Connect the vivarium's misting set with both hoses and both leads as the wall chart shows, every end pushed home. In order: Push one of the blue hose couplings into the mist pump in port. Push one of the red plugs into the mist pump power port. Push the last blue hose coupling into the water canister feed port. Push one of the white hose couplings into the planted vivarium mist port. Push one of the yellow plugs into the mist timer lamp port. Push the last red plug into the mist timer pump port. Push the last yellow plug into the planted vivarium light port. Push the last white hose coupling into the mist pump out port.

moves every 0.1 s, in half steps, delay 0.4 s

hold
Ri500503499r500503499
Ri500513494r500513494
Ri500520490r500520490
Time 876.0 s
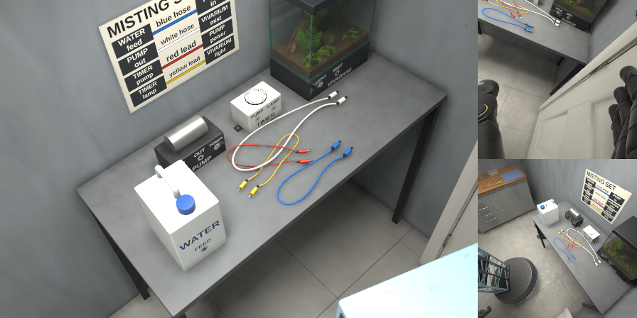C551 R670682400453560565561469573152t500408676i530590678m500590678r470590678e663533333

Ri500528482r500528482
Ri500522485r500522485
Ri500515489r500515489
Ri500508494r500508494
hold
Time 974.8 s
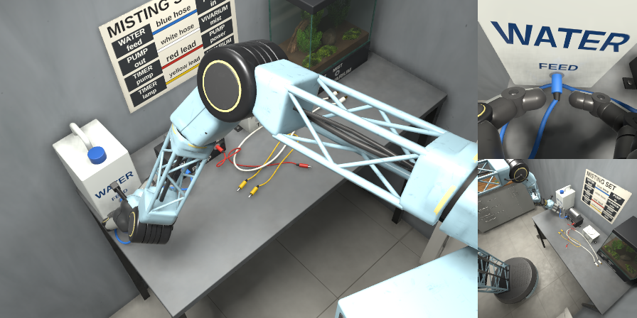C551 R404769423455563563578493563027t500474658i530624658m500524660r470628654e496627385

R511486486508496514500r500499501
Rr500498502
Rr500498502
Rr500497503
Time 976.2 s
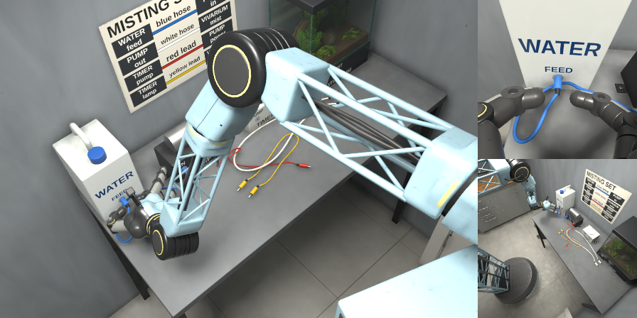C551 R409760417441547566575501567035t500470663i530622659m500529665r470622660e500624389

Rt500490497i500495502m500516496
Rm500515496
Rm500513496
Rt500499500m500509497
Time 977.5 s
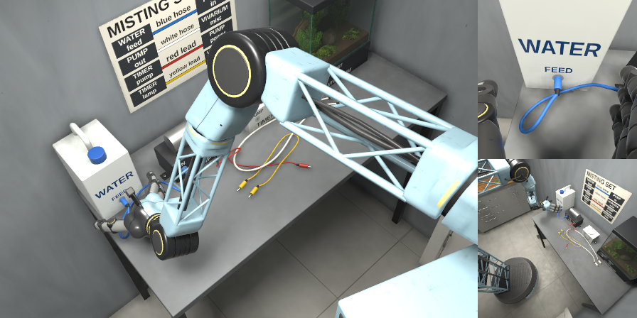C551 R408761418441547566575500567152t500407676i530590678m500594677r470591678e499625389

R469498539m500498501
R472498536
R475498530m500499501
R486498522
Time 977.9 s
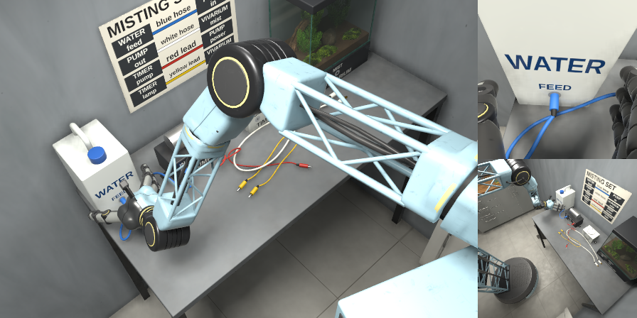C551 R401762428441544568575500566152t500407676i530590678m500592677r470591678e499631388

hold
Rt500504502m500499501r500498501
Rt500505503i500496502
R494496511500502500500t500505502m500497500r500496501
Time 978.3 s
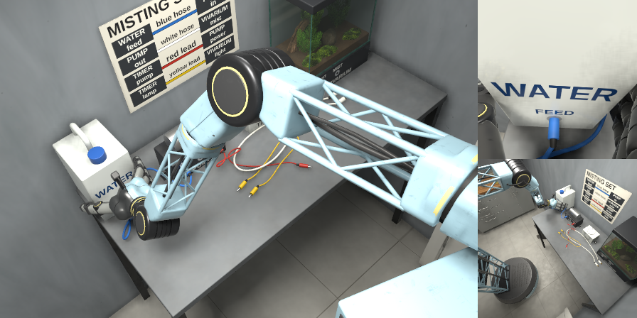C551 R396762433441544567575500566152t500404674i530593677m500591678r470592677e498634387

Rt500505502i500497501m500494500r500493501
Rt500505502m500492499r500490500
Rm500491499r500488500
Rm500490499r500487500
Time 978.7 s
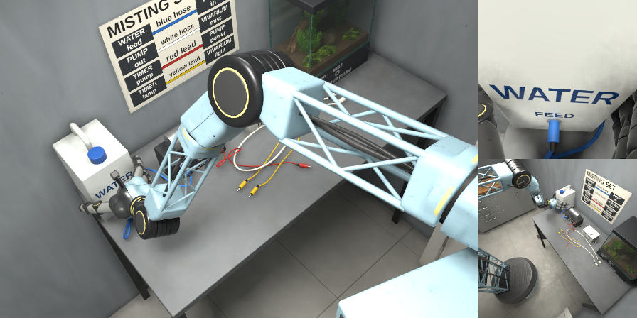C551 R396762433440543567575500567152t500402674i530593677m500590679r470592677e498634387

Rm500490500r500487501
R496498510m500489500r500498501
Rt500512505i500494502m500497501r500494502
Ri500493502
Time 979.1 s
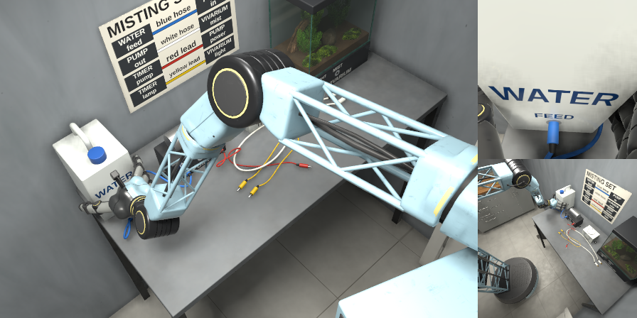C551 R395762434440543568575500567152t500403674i530592677m500580678r470583677e498634387

Rt500513505m500497501r500492502
Rt500512505
Rt500513505i500495502m500495501r500491502
Rt500513505i500494502m500494501r500490502
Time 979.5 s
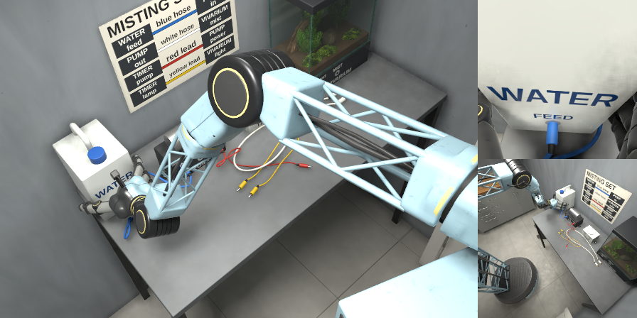C551 R395762434440543567575499567150t500403673i530591677m500576677r470582677e498634387

Rt500514505
Rt500515506i500493503m500493502r500489503
hold
Rt500516506i500492503m500491502r500488503
hold
Rt500518506i500491503r500487502
Rt500519506i500491503m500490501
hold
Rt500520507i500490503m500489502r500486503
Rt500521506i500490503m500488502r500485503
R499496506t500522507i500489503r500484503
R504496503
R509496497t500524506i500489503m500486502r500483503
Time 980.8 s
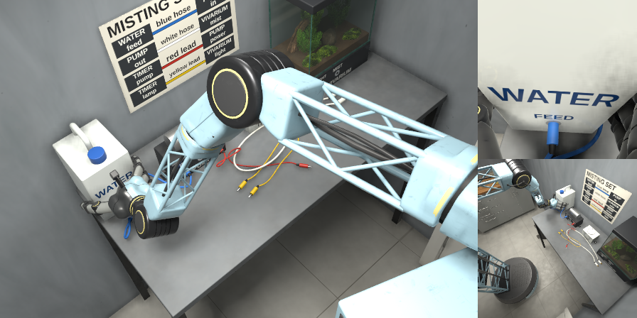C551 R395762434440543568575499566144t500409675i530586678m500576678r470581677e498634387

R513496494
R516496491t500526507i500489503m500485502r500482503
R516496489
Rt500527507i500488504m500484502r500481503
hold
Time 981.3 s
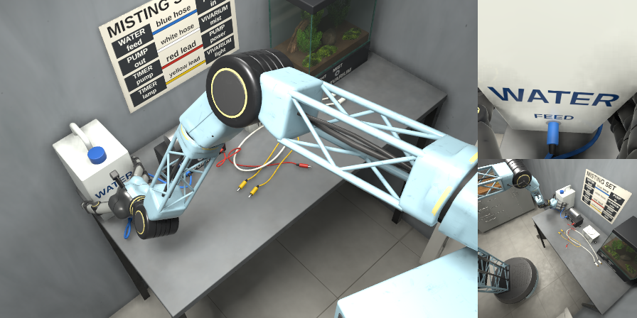C551 R395762434441543568575499566141t500411675i530584678m500576678r470580677e498634387

Rt500529507i500487504m500483502r500480503
hold
Rt500530507m500482502r500479503
hold
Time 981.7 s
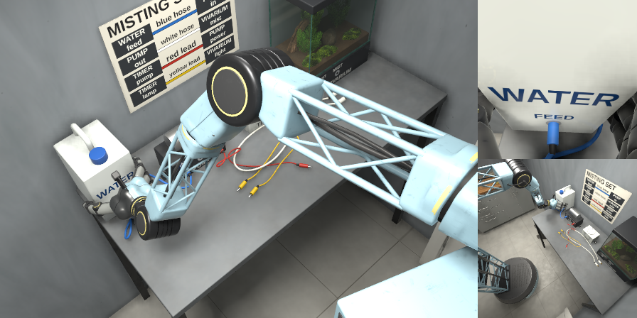C551 R396762434441543568575499566141t500412675i530584678m500576678r470580677e498633387

hold
R521496485
R532496477
R544496467
R549496462
R552496458
R556496455498504500500
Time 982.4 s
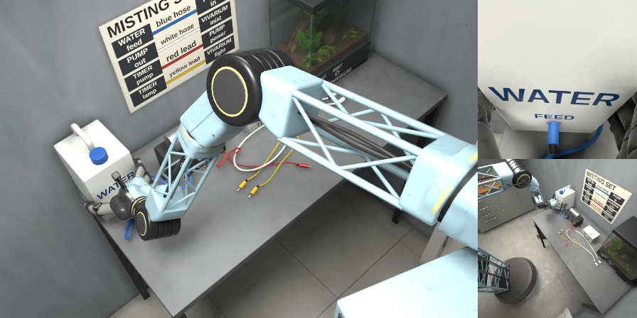C551 R398762433441543568575499566140t500412675i530584678m500576678r470580677e499632388

R559496453
R559496453
R558496455e503484505
R558496455498504502500
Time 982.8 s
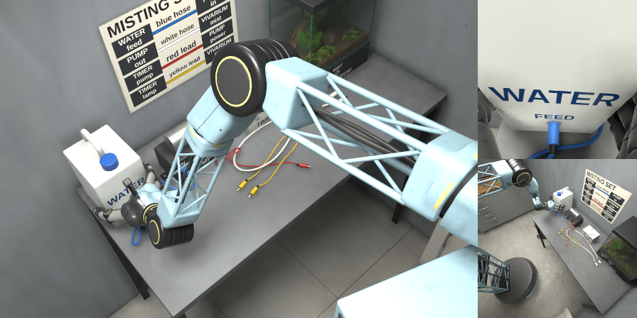C551 R407762426441543568575499566140t500413675i530584678m500576678r470580677e501629390

R559496453
R561496454
R561496454498504500500
R559496453
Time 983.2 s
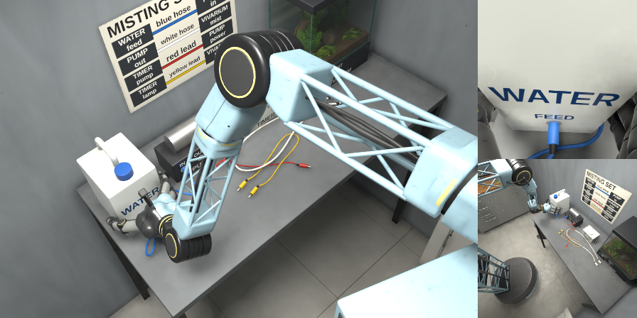C551 R416762419441543568575499566140t500413675i530584678m500576678r470580677e502627391

R559496453
R561496454
R561496454498504500500
R558496455
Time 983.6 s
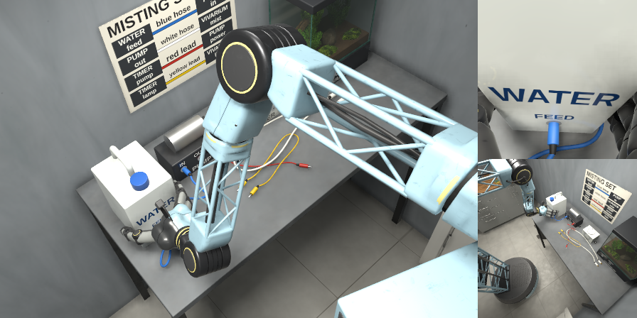C551 R429762409442543569576499565140t500413675i530584678m500576678r470580677e503626392

R558496455e500502502
R560496456e500504500
R556496455498504502500
R550496460
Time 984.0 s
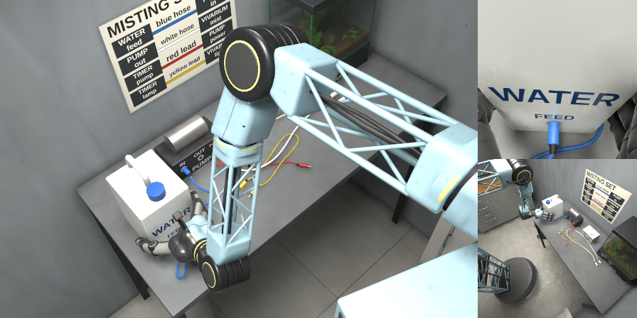C551 R439762402442543570577499564140t500413675i530584678m500576678r470580677e504626393

R533496473
hold
hold
hold
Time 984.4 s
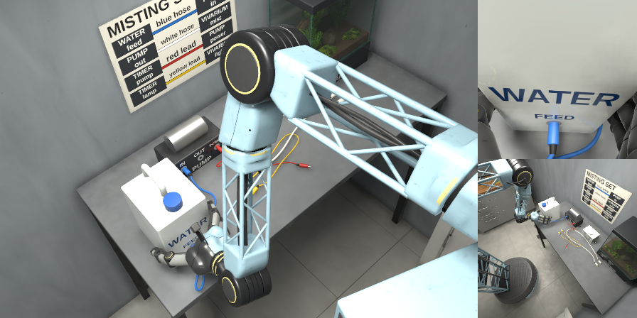C551 R451762393443543570577499563140t500413675i530584678m500576678r470580677e504628393

Rt500527507i500489503m500483502r500483503
Rt500519506i500503500m500491503r500500502
Rt500505503i500516495m500500503r500524494
Rt500499502i500532485m500506502r500535486
Rt500495500i500525488m500511500r500534484
Ri500520488r500522487
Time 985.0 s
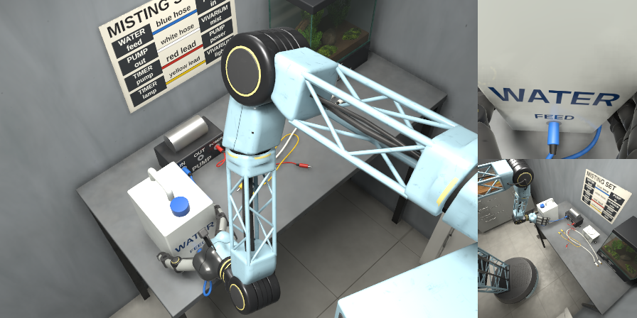C551 R453762392443543570577499563140t500413675i530584678m500576678r470580677e504628393

Rt500500501i500511492m500507499r500511492
Rt500501501i500509493r500506495
Rm500501500
R507496495t500503502r500504496
